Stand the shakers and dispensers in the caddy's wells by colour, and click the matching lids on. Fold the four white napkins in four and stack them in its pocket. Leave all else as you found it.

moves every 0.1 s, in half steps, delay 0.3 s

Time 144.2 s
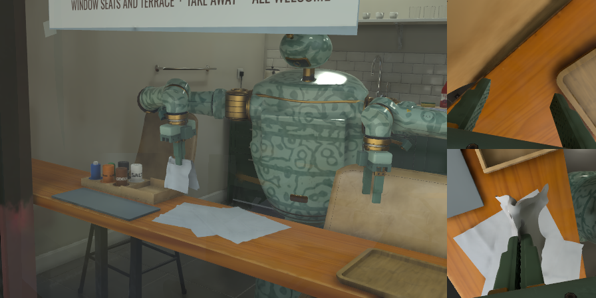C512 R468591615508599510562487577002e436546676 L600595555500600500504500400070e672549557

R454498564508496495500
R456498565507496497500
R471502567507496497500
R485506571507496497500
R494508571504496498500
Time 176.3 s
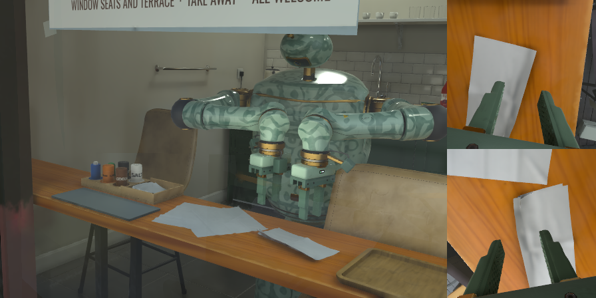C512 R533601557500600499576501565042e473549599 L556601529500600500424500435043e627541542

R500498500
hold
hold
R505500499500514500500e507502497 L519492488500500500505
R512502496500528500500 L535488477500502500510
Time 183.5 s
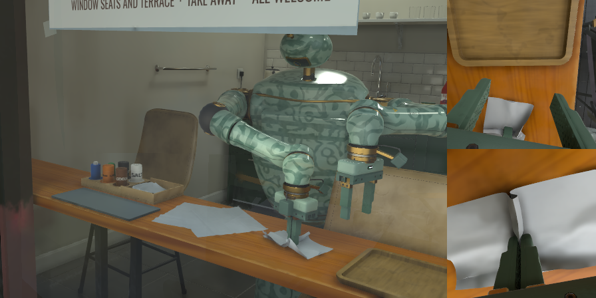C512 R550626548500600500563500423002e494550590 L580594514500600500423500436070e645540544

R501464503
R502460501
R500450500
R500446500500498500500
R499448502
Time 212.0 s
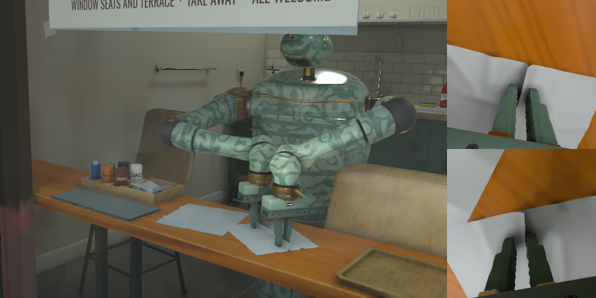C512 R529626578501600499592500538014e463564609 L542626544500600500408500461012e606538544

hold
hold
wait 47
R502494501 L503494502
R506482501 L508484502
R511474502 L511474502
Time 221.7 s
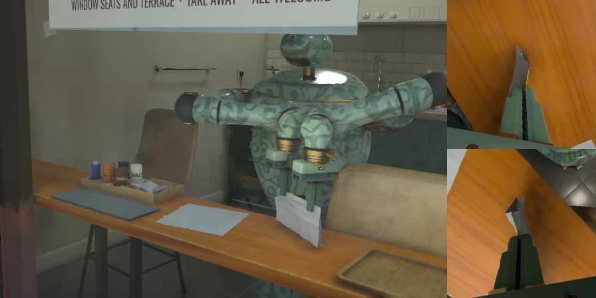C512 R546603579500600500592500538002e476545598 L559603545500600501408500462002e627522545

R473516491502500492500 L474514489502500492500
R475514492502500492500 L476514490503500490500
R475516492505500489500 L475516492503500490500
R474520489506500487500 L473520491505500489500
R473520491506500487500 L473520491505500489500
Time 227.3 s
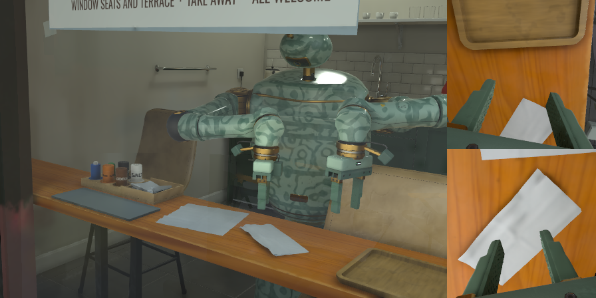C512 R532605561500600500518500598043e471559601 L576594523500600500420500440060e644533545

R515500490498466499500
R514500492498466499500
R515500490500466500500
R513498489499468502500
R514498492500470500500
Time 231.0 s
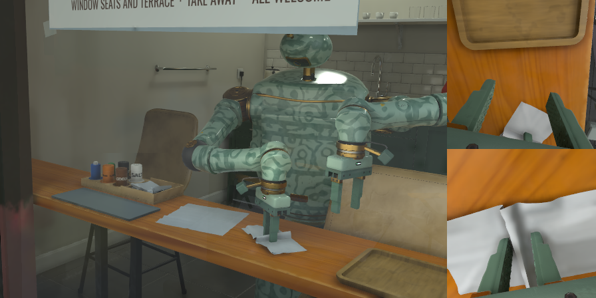C512 R536626555500600499462501592013e482580603 L576594523500600500420500440060e644532545

hold
R499504502500500500495
R499504502500500500495
hold
hold
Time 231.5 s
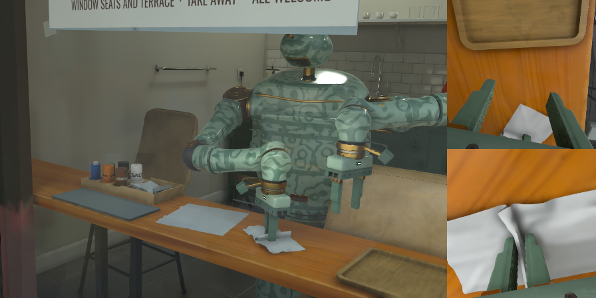C512 R536626555500600500462500592010e482580603 L576594523500600500420500440060e644532545

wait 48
R499492502
R501482503
R501472503
R500468500
R500460500
R502450501
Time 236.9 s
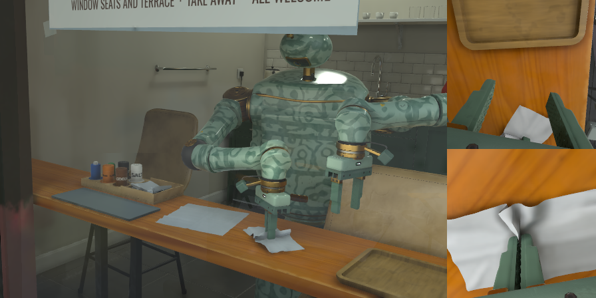C512 R536623555500600500462500592002e481578602 L576594523500600500420500440060e644532545

R502446501e495466490
R500446500
R500448500
R502448501
R502448501
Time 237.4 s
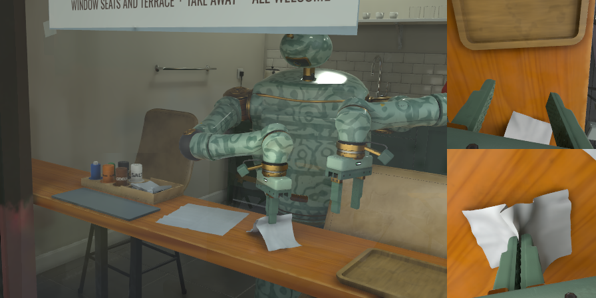C512 R536613555500600499462500592002e480571600 L576594523500600500420500440060e644532545

R500450500500498500500
R500468500
hold
hold
hold
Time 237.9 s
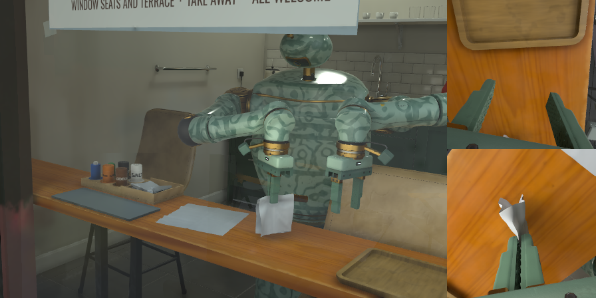C512 R536599555500600500461500592002e479559597 L576594523500600500420500440060e644532545

hold
hold
hold
hold
hold
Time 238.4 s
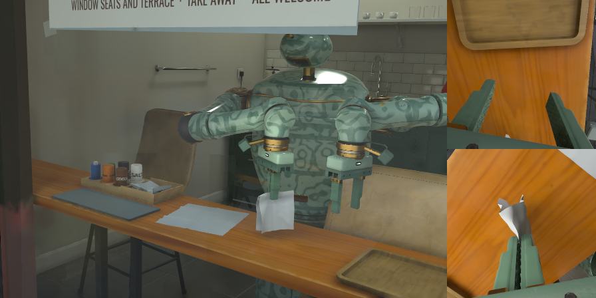C512 R536598555500600500461500592002e479558597 L576594523500600500420500440060e644532545

hold
hold
hold
hold
hold
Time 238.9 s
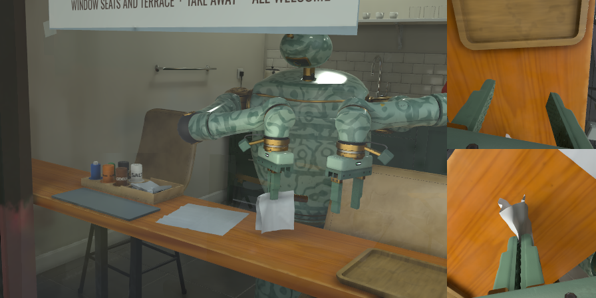C512 R536598555500600500461500592002e479558597 L576594523500600500420500440060e644532545

hold
hold
hold
hold
R480482518498508499500
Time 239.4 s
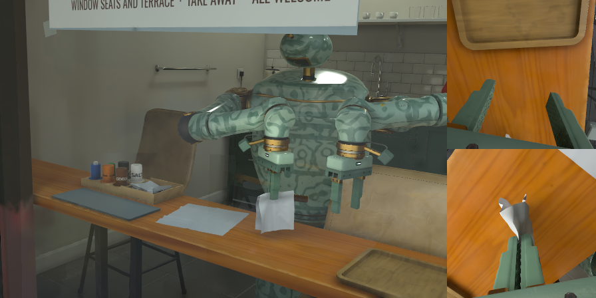C512 R536598555500600500461500592002e479558597 L576594523500600500420500440060e644532545

R458464535498516499500
R448456543500520500500e442466530
R449460546503520499500
R436474555503524499500
R422488567504528500500
R418496574505528499500
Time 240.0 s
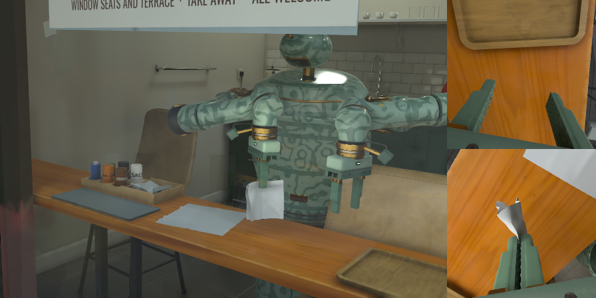C512 R528591562500600499472501596002e470553601 L576594523500600500420500440060e644532545

R418498574505530499500e429492583
R419498572507530500500e435494587
R416498573507530500500e442492596
R417496576507530500500e447492603
R418496574507530500500
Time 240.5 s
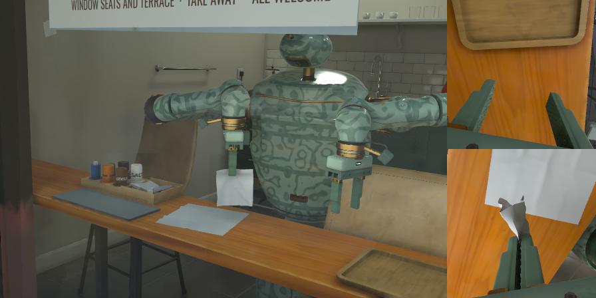C512 R507589579502600502498498600002e451548619 L576594523500600500420500440060e644532545

R416498573507530500500
R418498574507528500500
R419496575505528499500
R420496573505528499500
R431498571507522500500
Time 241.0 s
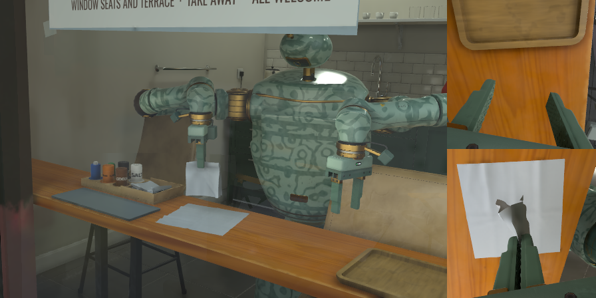C512 R484588598504600506525493597002e437547647 L576594523500600500420500440060e644532545

R447500568510514499500
R452500567511510497500
R453498565508508498500
R455498566508508498500
R455498566508510498500
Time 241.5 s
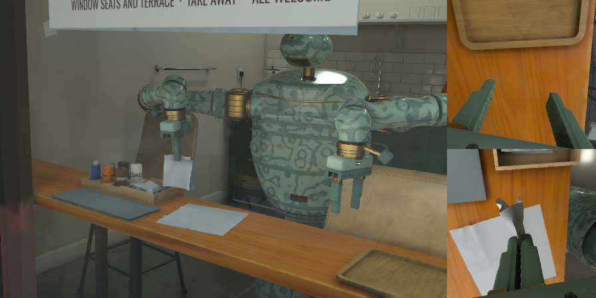C512 R466588616508599511543487589002e436546675 L576594523500600500420500440060e644532545

R453500565509510496500
R458500566509508496500
R472504570508506498500
R485506571505504499500
R494506571505502499500
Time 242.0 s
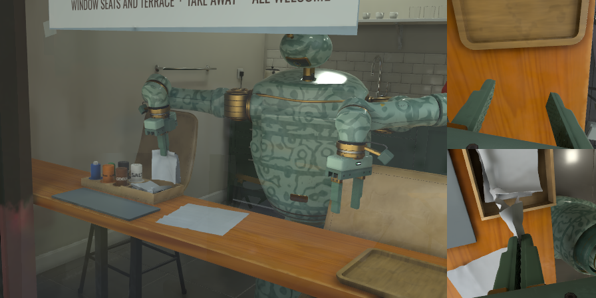C512 R454588633512598517550479584002e440545694 L576594523500600500420500440060e644532545

R497508571505502499500e540484562
R495508570505504499500e543474556
R496510568505504499500e545472553
R503522553e536486541
R513534533
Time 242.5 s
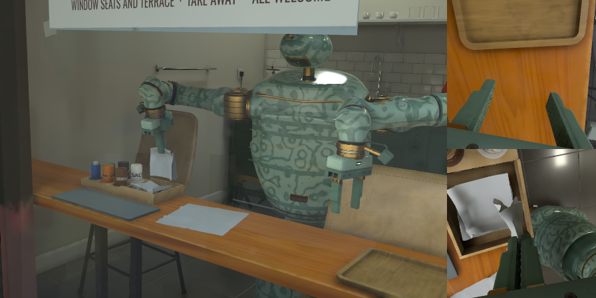C512 R450590652515597521552474581002e449543711 L576594523500600500420500440060e644532545

R511526516
hold
hold
hold
hold
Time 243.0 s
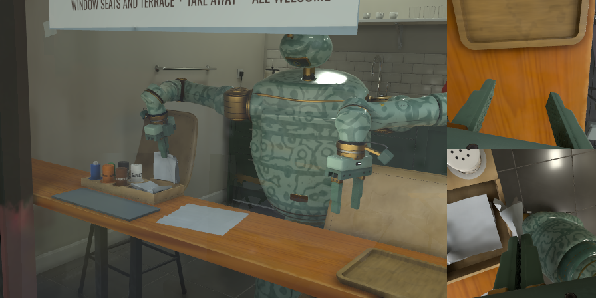C512 R451596662515596522553473580002e458540721 L576594523500600500420500440060e644532545

hold
hold
hold
hold
hold
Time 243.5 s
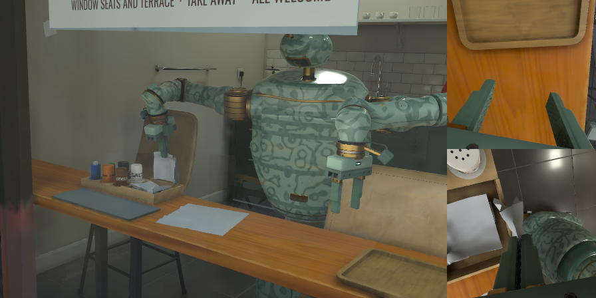C512 R452596662515596523553473580002e458540721 L576594523500600500420500440060e644532545

hold
hold
hold
hold
R496510495
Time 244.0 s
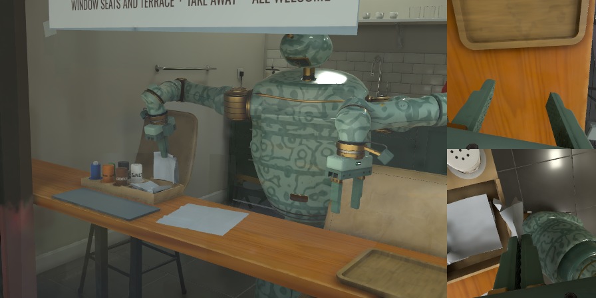C512 R452596662515596522553473580002e458540721 L576594523500600500420500440060e644532545

R492522490
R491526488
R491524488
R489520484503500499500
R487518478504500498500
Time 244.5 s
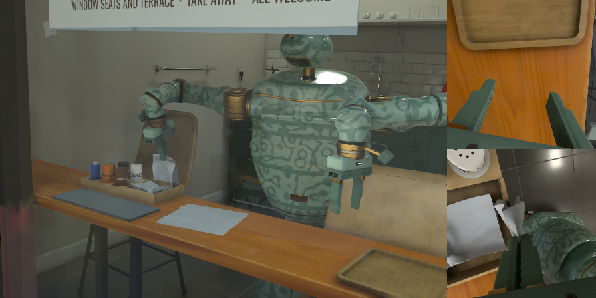C512 R450599660516596523553473580002e457541720 L576594523500600500420500440060e644532545

R486516477505500496500
R485514479505500496500
R485516479507500497500
R486518477507500497500
R484518476508500495500
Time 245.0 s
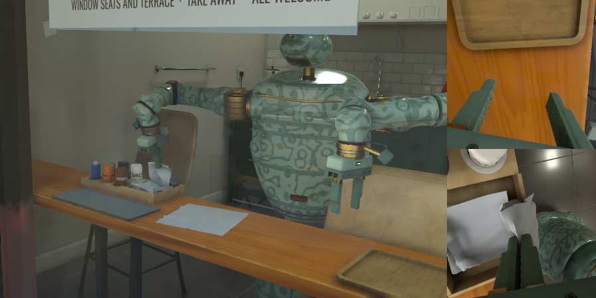C512 R447604655518595526552469579002e451542713 L576594523500600500420500440060e644532545

R484518476508500495500
R486518480508500495500
R488518481508500495500
R488518481508500495500
R488518481507500497500
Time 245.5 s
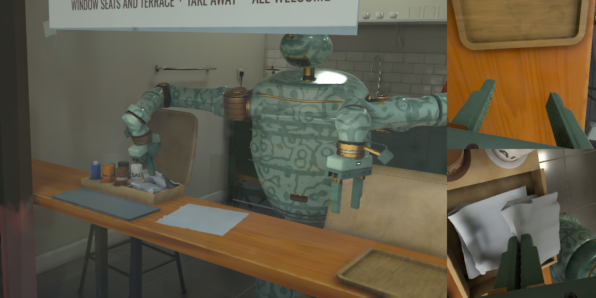C512 R443609649522592533551461577002e444544703 L576594523500600500420500440060e644532545

R490516485505500496500
R491514488506500494500
R491514488508500495500
R492514486508500495500
R493512489507500497500
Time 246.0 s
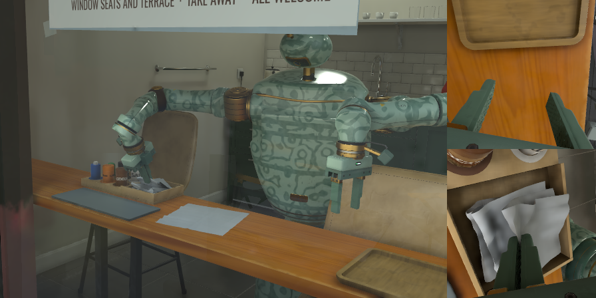C512 R440614644526588539549453574002e440547693 L576594523500600500420500440060e644532545

R492510490505500496500
R492510490505500496500
R495508490504500498500
R499504495503500499500
hold
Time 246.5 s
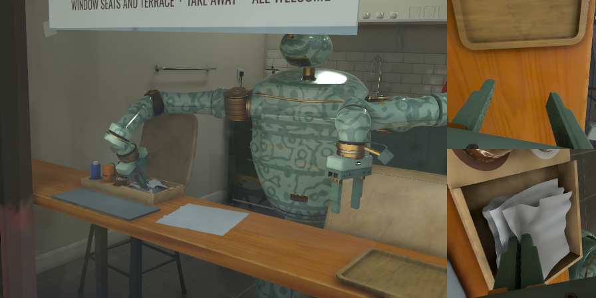C512 R437618641530584544546446570002e437550685 L576594523500600500420500440060e644532545

hold
R499500502
hold
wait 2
R495498501
R491498504500500500515
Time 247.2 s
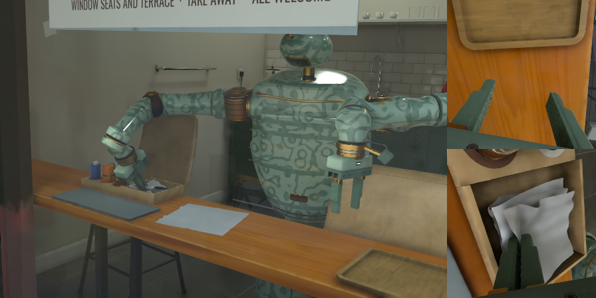C512 R437619640531583546546444569002e437551682 L576594523500600500420500440060e644532545

R493496503499500502500
R498492503496500502514
R498490499
R496488495
R495486492499500502500
R495486492496500502504
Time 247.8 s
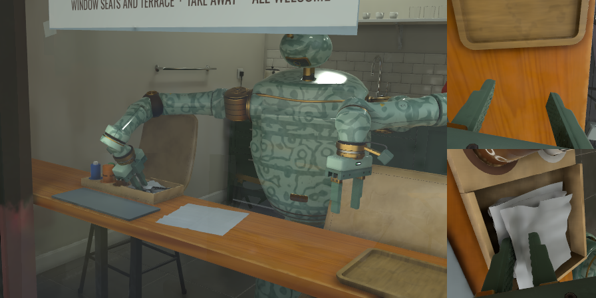C512 R435618640530584545546446570018e437551683 L576594523500600500420500440060e644532545

R495482492492500505500
R493476489488500509500
R491474488484500511500
R492472493484500511517
R499460513479500515500
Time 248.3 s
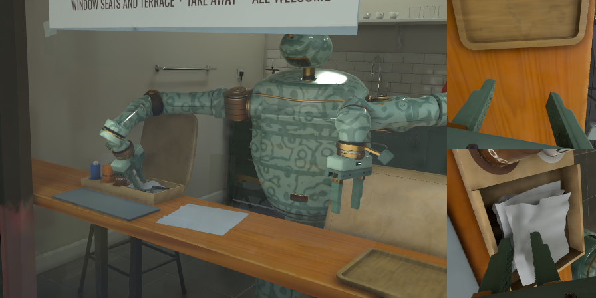C512 R434615638529586542548449572022e437550684 L576594523500600500420500440060e644532545

R504446533472500518516
R508440545470500519500e543486599
R508440545470500519515
R507442542470500519500
R506444541472500518500
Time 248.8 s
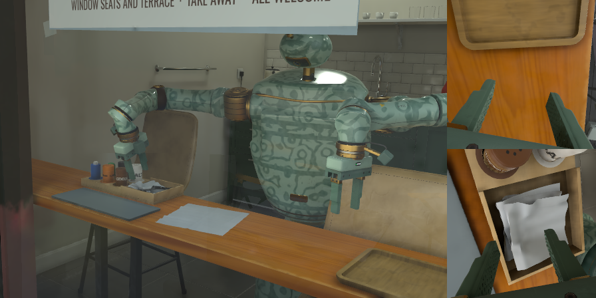C512 R433605639516596524553471580055e441545697 L576594523500600500420500440060e644532545

R505464526484500511500
R503488511495500504500
hold
hold
R500498500
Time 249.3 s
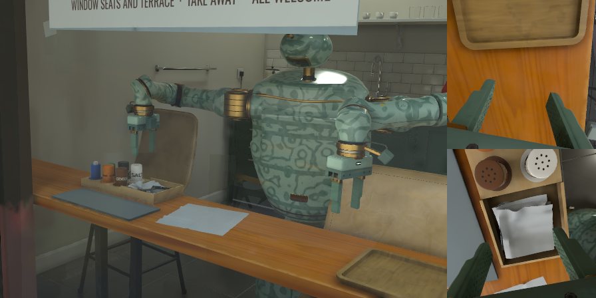C512 R434590649500600500555501583070e455545719 L576594523500600500420500440060e644532545

R503498495 B500499499
R506500487500498500500 B499498496
R510500480500496500500 B499496493
R514498473500496500500 B499494490
R517500464500496500500 B499492487
